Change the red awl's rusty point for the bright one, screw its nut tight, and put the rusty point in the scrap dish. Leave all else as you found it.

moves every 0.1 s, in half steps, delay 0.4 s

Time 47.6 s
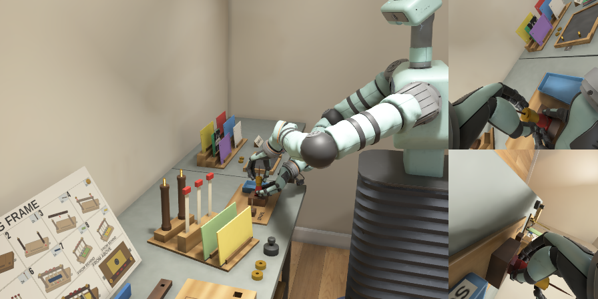C520 R530663598412546509489499401019t510520606i516551605m503552607e607620677 L528650599500600499576499434031t511484604i518440605m505440605e557594513

L499496504501602498500
L502496504503606499500
L503496502503604499500
L503496502500604500500
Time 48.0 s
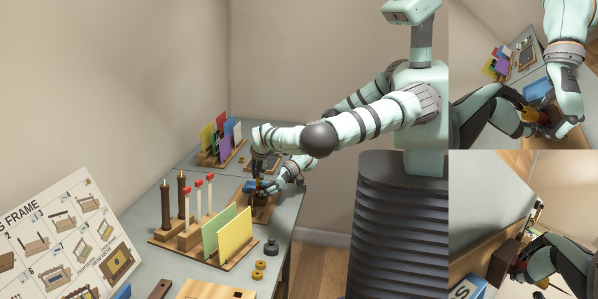C520 R530663598412546509489499401019t510520606i516551605m503552607e607620677 L527650599500600499510499401034t512484604i518437605m504438605e556586511

L503496502499606502500
L502496501499606502500
L502498501497604501500
L502498501496604502500
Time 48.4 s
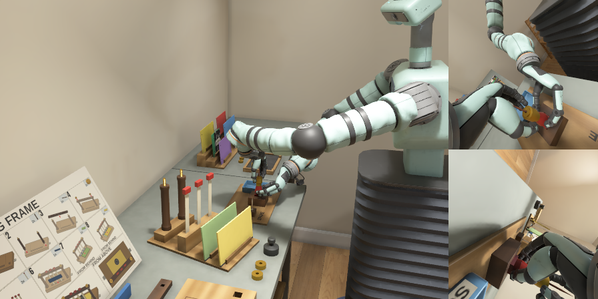C520 R530663598412546509489499401019t510520606i516551605m503552607e607620677 L527650599501600501436501423034t512484604i518437605m504438605e553592524

L503498499498604503500
L501496498498604503500
L501496498498606503500e511488551
L501496498498606503500e504480529
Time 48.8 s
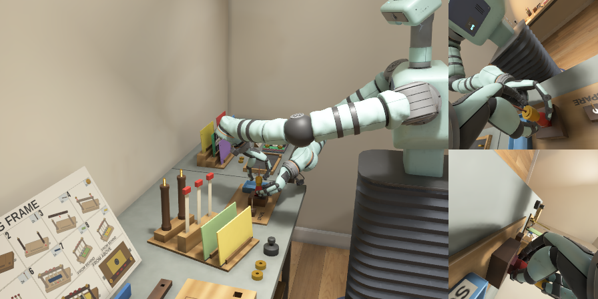C520 R530663598412546509489499401019t510520606i516551605m503552607e607620677 L527650599501600501400501492034t512484604i518437605m504438605e552591547

L501496498498604503500e497474512
L501498498499602502500e492476494
L501498498500602500500
L501498498500604500500e491502467
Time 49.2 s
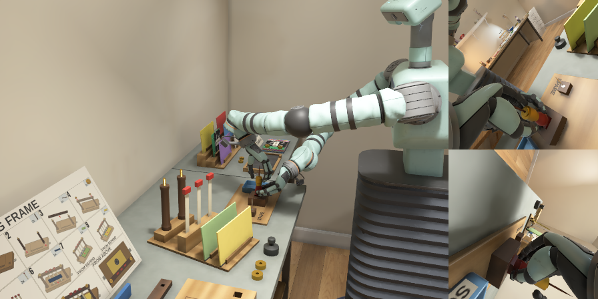C520 R530663598412546509489499401019t510520606i516551605m503552607e607620677 L527650600501600501425500566034t512484604i518437605m504438605e554589561

L501498498500602500500
L503498499500594500500
L502498501500582500500
L500496500499552502500
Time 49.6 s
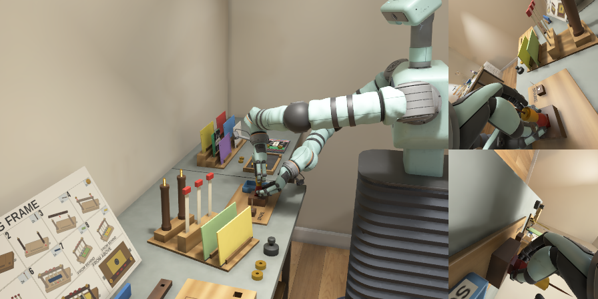C520 R530663598412546509489499401019t510520606i516551605m503552607e607620677 L527650599500600500494500600034t512484604i518437605m504438605e552585559

hold
hold
hold
hold
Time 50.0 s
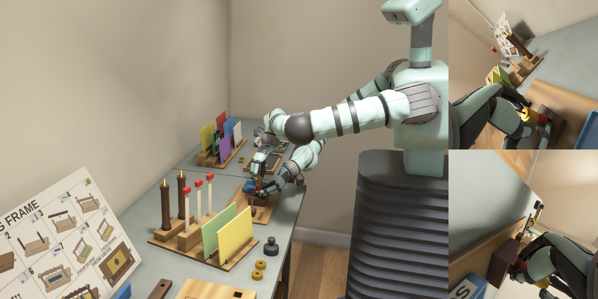C520 R530663598412546509489499401019t510520606i516551605m503552607e607620677 L527650599500600500558500582034t512484604i518437605m504438605e552591548

Lt500491500i500510500m500510500
Lm500511500
Li500510500
Lt500496500
Lt500494499i500506499m499506499
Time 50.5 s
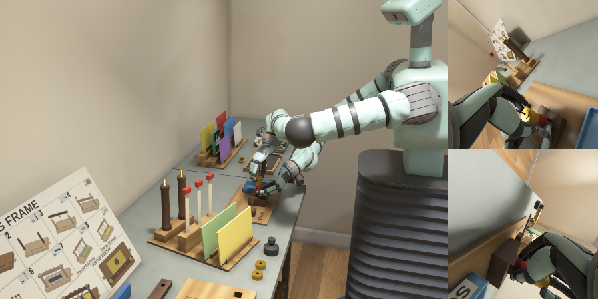C520 R530663598412546509489499401019t510520606i516551605m503552607e607620677 L527649599499600500560501580034t512484604i518437605m504438605e552592546

Lt501492499i500508499m499508499
Lt501489498i500509498m500509498
Lt501487497i499511497m501509497
Lt502485497i499511496m501508496
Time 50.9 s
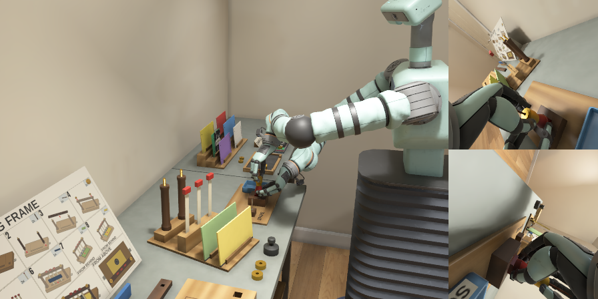C520 R530663598412546509489499401019t510520606i516551605m503552607e607620677 L527649599499600500560501580019t512478605i518446606m504446606e552592546

Lt502483495i498509496m502508495
hold
hold
L502498501500474500500t500497499i500502500m499500500
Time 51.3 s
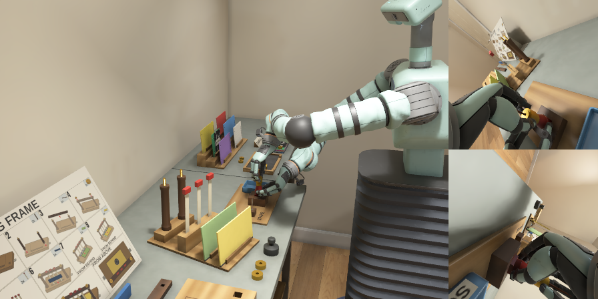C520 R530663598412546509489499401019t510520606i516551605m503552607e607620677 L527649599499600500560501580016t512477605i518448606m503449606e552592546

L502498501500442500500t499496498i501503499m498501499
L500498500500418500500t500494498i502505499
L501498498500404500500t501492497i501508497m498504498
L501498498500396500500t502490498i500509497m500505499
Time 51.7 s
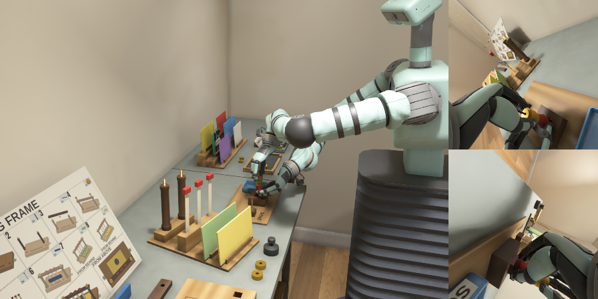C520 R530663598412546509489499401019t510520606i516551605m503552607e607620677 L527650599500600500558500582016t513477605i517447606m504448605e552592546

L501496498500396500500t504488498i498510497m501505499
L503496499500396500500
L503496499500396500500
L503498499500396500500
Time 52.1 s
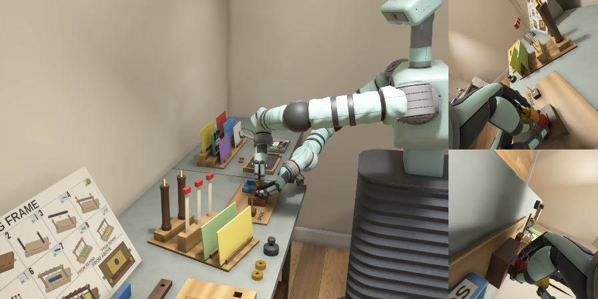C520 R530663598412546509489499401019t510520606i516551605m503552607e607620677 L528650599500600500496500600016t511477604i520448605m502448605e552584557

L503498499500396500500t501497499i499503499m502500499e496524471
L503498499500398500500t501496499i498505498m503499499e495540443
L504498498500398500500t500494498i498507498e496548425
L501498498500396500500t500491498i498509497m502501499
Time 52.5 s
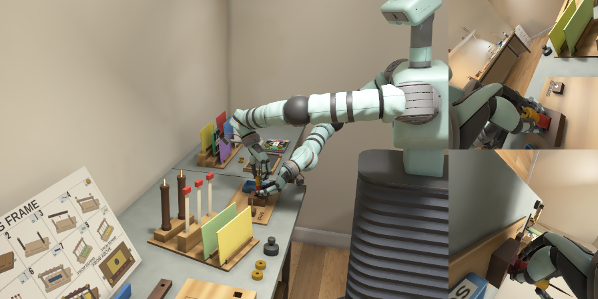C520 R530663598412546509489499401019t510520606i516551605m503552607e607620677 L528650599500600499425500566016t512476605i519447606m502449605e553581563

L501498498502394501500t501489497i499510497m500502500
L503498499502396501500t502486497i500511497m498503500
L503498499501396498500
L502498501501396498500
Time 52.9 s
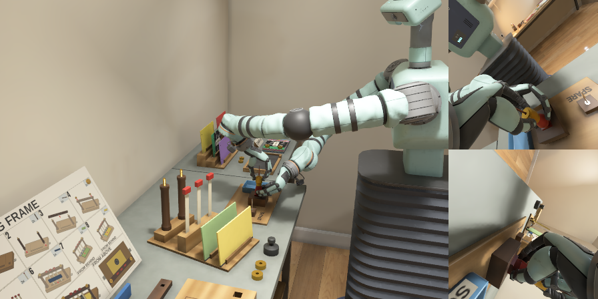C520 R530663598412546509489499401019t510520606i516551605m503552607e607620677 L528650599500600499400500493018t512478605i517447606m505448605e551588551

L502498501502396501500t502496499i501502499m499501499
L502498501501396503500t503494499i502504499m499502500
L502500501500396500500t504492498i502505498m500503499
L503500502500400500500t504490497i500507497e508472464
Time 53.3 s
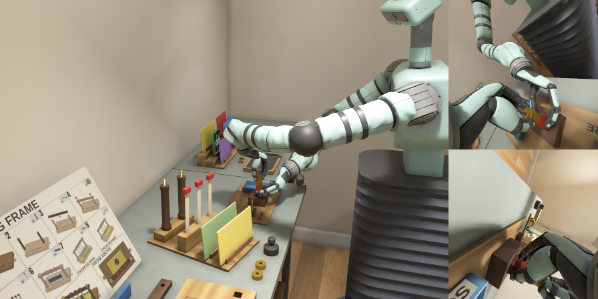C520 R530663598412546509489499401019t510520606i516551605m503552607e607620677 L528650599501600499436500423016t511477605i517448606m504448605e552592529

L506500502500406500500t504488497i499509497m501503499e510504478
L508500503500404500500t503487497i497511497m502502499e513536492
L505498503501398503500
L501498503501394503500t500498500i498502500m500499500
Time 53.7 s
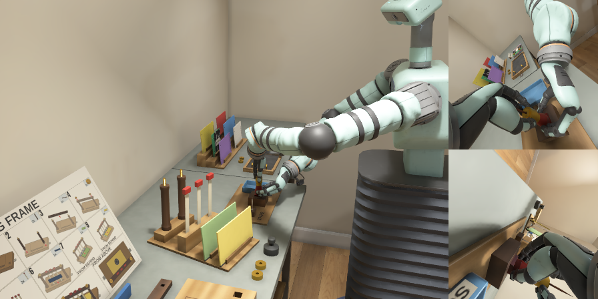C520 R530663598412546509489499401019t510520606i516551605m503552607e607620677 L528650599501600499511499401016t513477605i520447606m503449605e556588513

L501498503499394502500t500496499i499504499m499500500
L502500504498396503500t500493499i499505499m498501500
L501500503496396502500t501491498i500508498m498503499
L502498501496404502500t502489497i500509497
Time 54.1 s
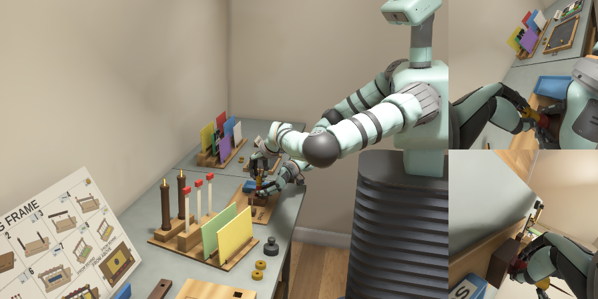C520 R530663598412546509489499401019t510520606i516551605m503552607e607620677 L528649599501600501576499435016t513477605i518447606m504448605e558592511

L502498501496418502500t504487496i500510496m500504498e493514575
L502498501496450502500
L501498503496482502500
hold
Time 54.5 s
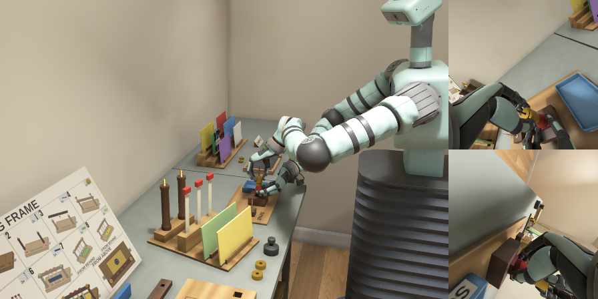C520 R530663598412546509489499401019t510520606i516551605m503552607e607620677 L527649599501600502600499509017t511477605i517448606m502449605e557601524

L503496502
Lt503495500i500501500m503499501
Lt503495500m502499501
L502498501500506500500t501498500i500501500m501500500
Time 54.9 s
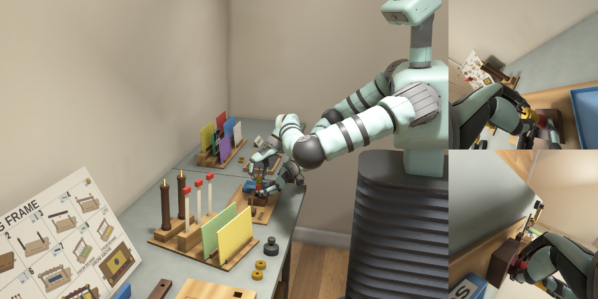C520 R530663598412546509489499401019t510520606i516551605m503552607e607620677 L527649599500600501592500540016t511477605i518448605m502449605e556603534

L502500501500512500500t500500499i500501500m498501499
L502502501497532501500t500501499i500500499m498500499
L502500501497554501500t500502499i500499499m499499499
L501500498500576500500t500502500i500498500m500498500
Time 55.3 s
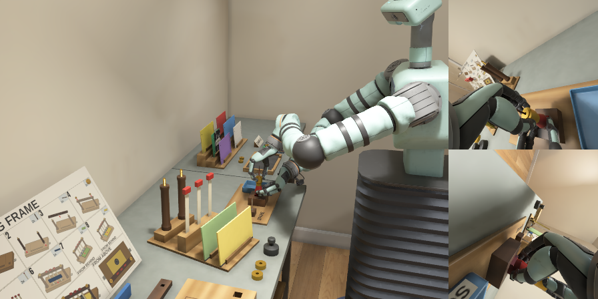C520 R530663598412546509489499401019t510520606i516551605m503552607e607620677 L527649599500600501592500539018t512477605i518447606m504448606e556603534

L501498498500594500500t500504500i500495500m500495500
L503498499500602500500t501506500i500492500m500491500e507462425
L503496499500604500500t501505500m501492500
L502496501501606498500t501502500
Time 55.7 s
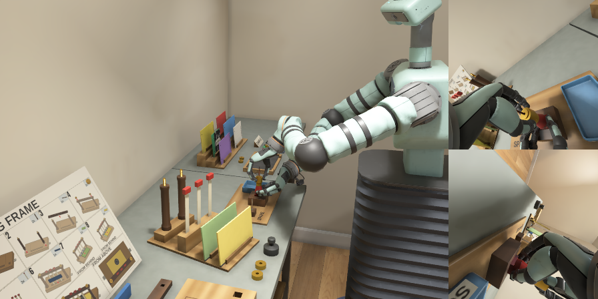C520 R530663598412546509489499401019t510520606i516551605m503552607e607620677 L527650600500600500600500510020t511479604i518446605m502447605e557603529

L500498500501606498500
L498498499501602498500
L498496499501598498500
L497494501501600498500
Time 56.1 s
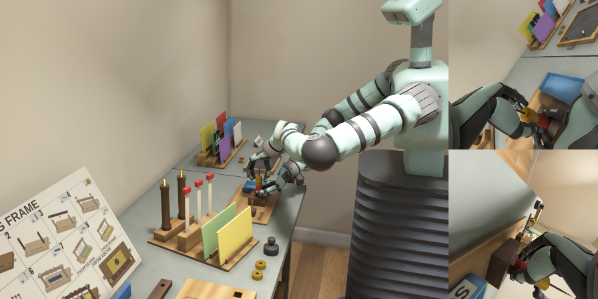C520 R530663598412546509489499401019t510520606i516551605m503552607e607620677 L528650599500600499578499437034t512485604i518438605m502439605e558596513

L501494503501604498500
L502496504503604499500
L502498504503604499500
L503498502500606500500
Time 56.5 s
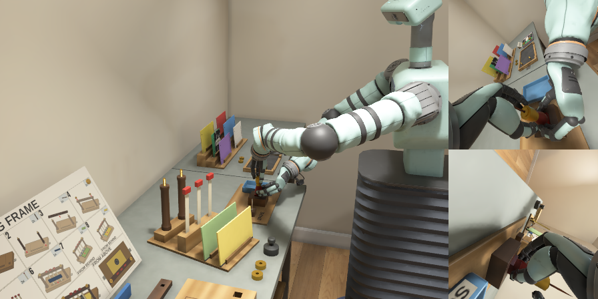C520 R530663598412546509489499401019t510520606i516551605m503552607e607620677 L527650599500600499512499401034t512484604i518437605m503438605e557587511

L503496502499606502500
L503496502499604502500
L502498501497604501500
L503498499496604502500
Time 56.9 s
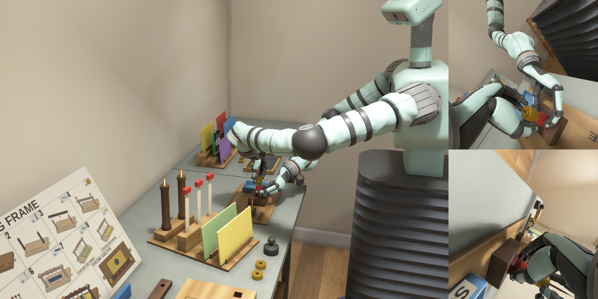C520 R530663598412546509489499401019t510520606i516551605m503552607e607620677 L527650599501600501438501422034t512484604i518437605m503438605e554592523

L503496499498604503500
L501496498498606503500
L500498500496606502500e513488559
L500498500498604503500e505478535
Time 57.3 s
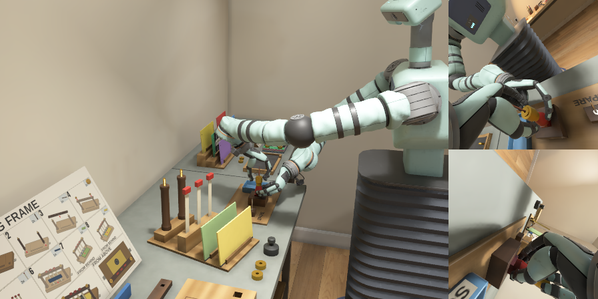C520 R530663598412546509489499401019t510520606i516551605m503552607e607620677 L527650599501600501401501490034t512484604i518437605m503438605e552592546

L500496500498604503500e498476511
L501496498498604503500e492478494
L502498497499604502500e491484482
L501498498500604500500
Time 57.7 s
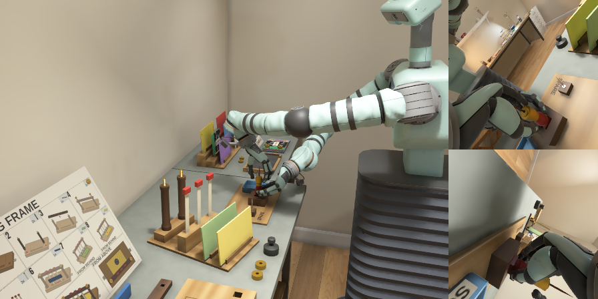C520 R530663598412546509489499401019t510520606i516551605m503552607e607620677 L527650600501600501423500564034t512484604i518437605m503438605e554589561

L503498499500602500500
L503498499500594500500
L501496498500584500500
L501498498500554500500
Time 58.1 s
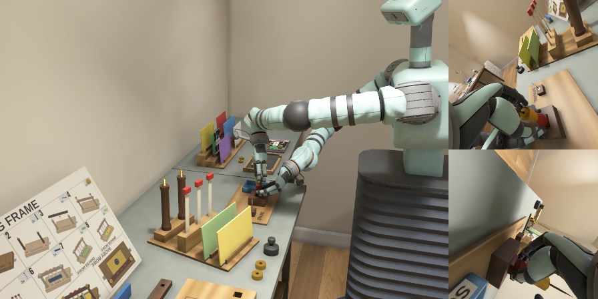C520 R530663598412546509489499401019t510520606i516551605m503552607e607620677 L527650599499600500493500600034t512484604i518437605m503438605e552584560

L500498500499520502500
hold
L502498501500500500500
hold
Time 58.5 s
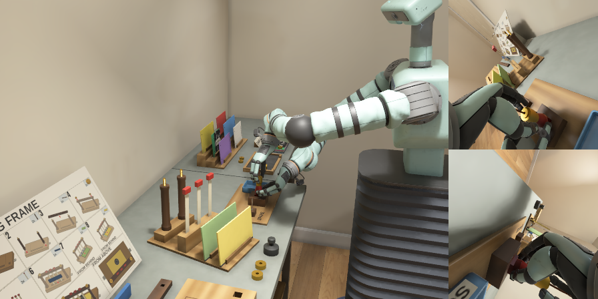C520 R530663598412546509489499401019t510520606i516551605m503552607e607620677 L528650599500600500557500582034t512484604i518437605m503438605e552592548

Lt500497500i500502500m500502500
Lt500490500i500510500m500511500
hold
Li500509500
Lm501504500
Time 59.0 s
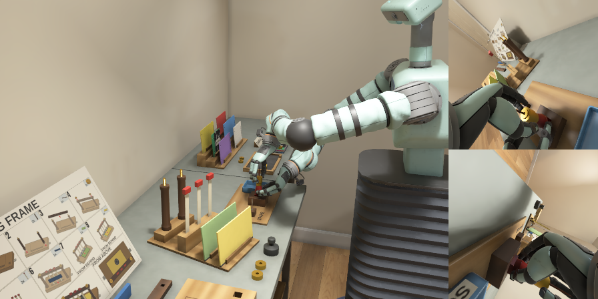C520 R530663598412546509489499401019t510520606i516551605m503552607e607620677 L527650599499600500561500580034t512484604i518437605m503438605e553594546

Lt500495499i499507499m501505499
Lt501492499i499509498m501507499
Lt501490498i499510497m501508498
Lt501488498i499511496m500508497
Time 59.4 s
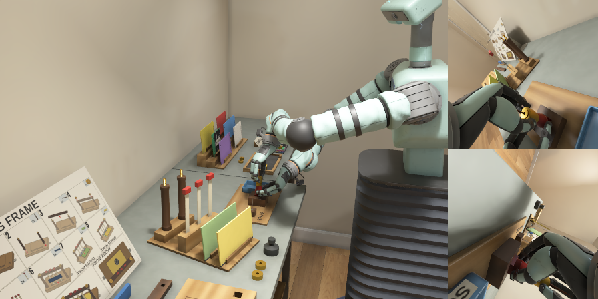C520 R530663598412546509489499401019t510520606i516551605m503552607e607620677 L527650599499600500560500580018t512477605i518446606m503447605e553594546

Lt501485497i499512496m500508496
Lt502483496i499512495m500508495
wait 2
L502498501500472500500
L503498499500442500500
L502498501500424500500t500497498i500501500m501500500
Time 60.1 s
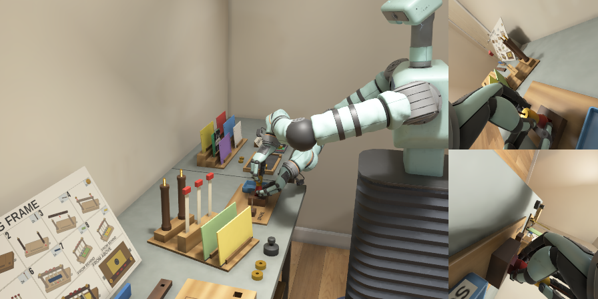C520 R530663598412546509489499401019t510520606i516551605m503552607e607620677 L527650599499600500560500580016t512477605i518449606m503449606e553594546

L502498501500412500500t501495497
L503498499500406500500t501493496i501502500m501501501
L503496499500404500500t501490496i500505499m500503500
L503496499500406500500t502489497i500507498m499505499
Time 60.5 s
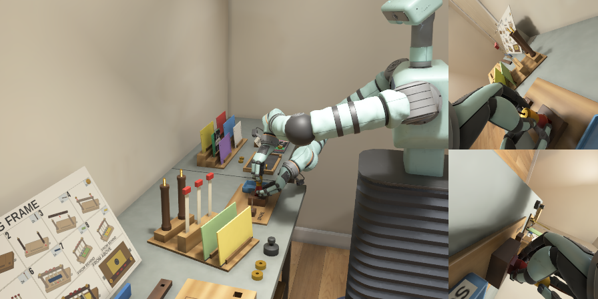C520 R530663598412546509489499401019t510520606i516551605m503552607e607620677 L527650599499600500542500591016t513477605i517449605m503449605e552590550

L503496499500408500500t502487499i499510498m499506498
L501496498500408500500
L503496499500406500500
L503498499503406499500t500499500i499502499m501500499e494520469
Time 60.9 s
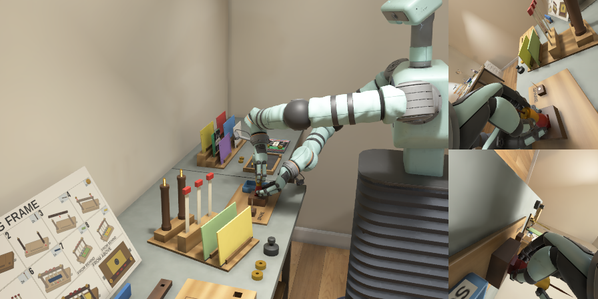C520 R530663598412546509489499401019t510520606i516551605m503552607e607620676 L528650599499600500474500597017t512476603i519446606m504447606e552583561

L503498499503408499500t501497499i498502498m502501498e493538447
L504498498500408500500t501496498i497501498e495540433
L502498497500406500500t502493497i498504498m501502498
L501498498500406500500t502491496i499507497
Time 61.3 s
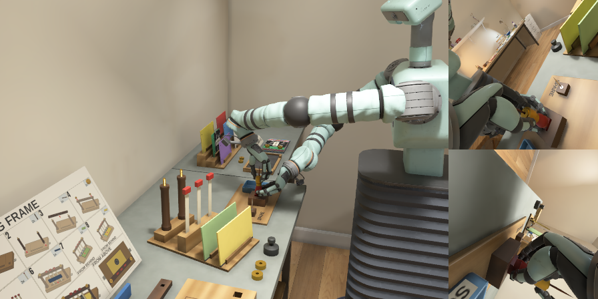C520 R530663598412546509489499401019t510520606i516551605m503552607e607620677 L528650599500600499417500555016t512476605i519447607m503449606e553582562

L503498499500408500500t503489496i501509497m499502499
L503496499501414498500t503487497i502511497m498503500
L503496499503426499500
L503496499502456501500t501497501i500502500m500500501
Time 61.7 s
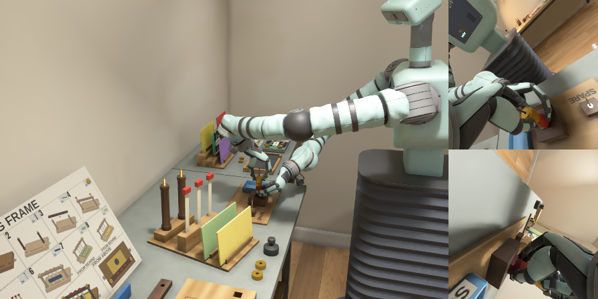C520 R530663598412546509489499401019t510520606i516551605m503552607e607620677 L528650599500600499401500487017t512477604i516446605m504448605e551589547

Lt502495501i498503500m501499501
Lt503492500i497505500m502499501
Lt504489500i498507500
Rt502505499i501500500m501491496 L503498499500500500500t505487498i499509498
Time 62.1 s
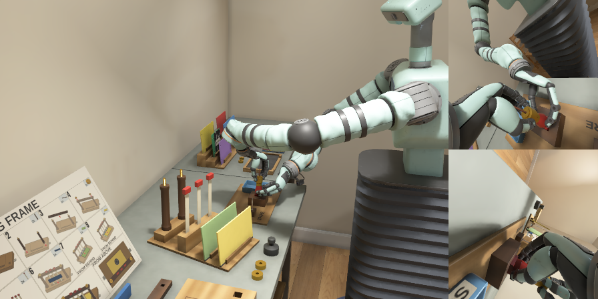C520 R530663598412546509489499401019t510520606i516551605m503552607e607620677 L528650599501600500429501429016t512477604i519448605m503449605e552591529

Rt501502500m500497499 L503500499t506486496i500511496m500502499
Rt499500500i500501500m500501500
Rt499500500m500502500 Lt500499498m499501499
Rt500499500i499501500m500502500 Lt499498497m498502498
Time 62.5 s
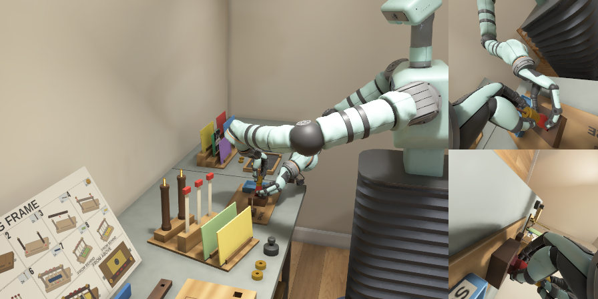C520 R530663598412546509489499401019t510520606i516551605m503552607e607620677 L528649599501600500434500425017t512477606i516447607m504448606e553591527

Rt500498500i500502500m500502500 Lt498495496
Rt501496500i500505500m500506499 Lt499490495m500501500
Rt502494499i501511499m500512498 Lt500486495m501499501
Rt502491499i502518499m500514498 Lt501482496
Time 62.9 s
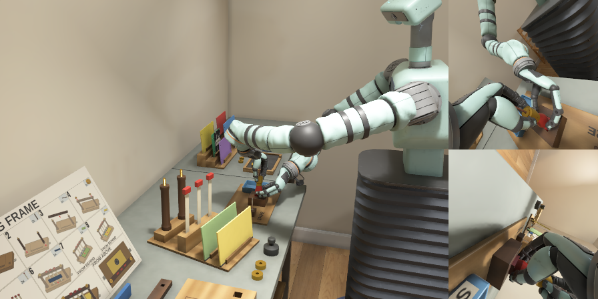C520 R529663598412546509489500401023t510518606i516553606m503554608e607620676 L528650599501600500434501425017t514477606i517447606m504448606e553591527

Rt502495499i502518499m500509499 Lt503481497
Ri503514498m500503499
Ri502506499
Ri501497501 L503498502500498500500t503499500m500502499
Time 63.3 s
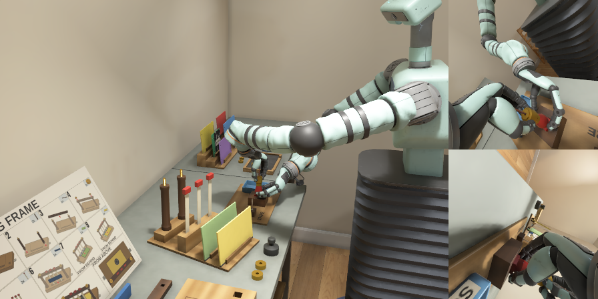C520 R530663598412547509489500401033t511514606i516558605m503561607e607620677 L528650599501600500434501425017t511478603i517449606m503449605e553591527

R502494501i499493502 L503498502500486500500t504499501m500504499
R502490501i499493501 L502498501499472502500t505497500m500505499
R502490501t500501500 L502498501500452500500t506492499m500501500e505490465
R503490499 L502498501500434500500t505487496m500499500
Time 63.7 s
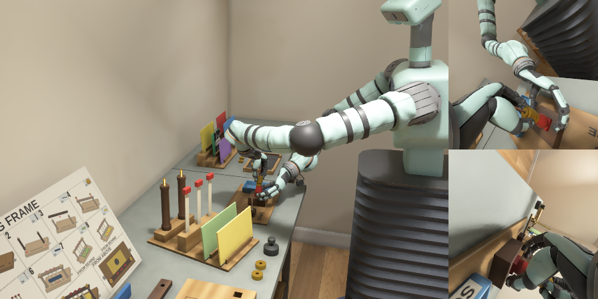C520 R530664598412547509489500401051t512510605i518576604m503569605e607620677 L528650599501600500434501425016t511475604i517446606m504447606e553591527

L500498500500418500500t503483494m500498500
L501498498500408500500
L504498498500408500500
L506498502500412500500t497497500e505484482
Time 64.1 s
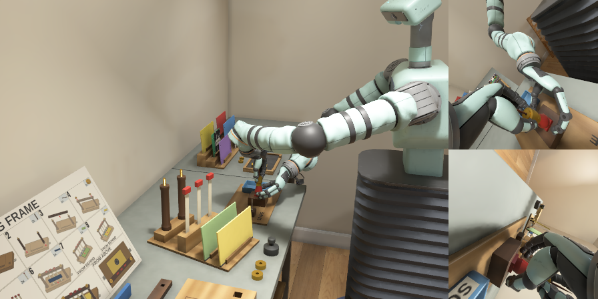C520 R530663598412547509489500401047t512509605i518569605m503569605e607620677 L528650600501600500452500412017t514480606i517450605m504451605e554589522

L506498502500410500500t495496501m500500501e511526488
L502498501502404501500t494493500
L500498500501402503500t498488499
L500498500499402502500t503484497m500500499
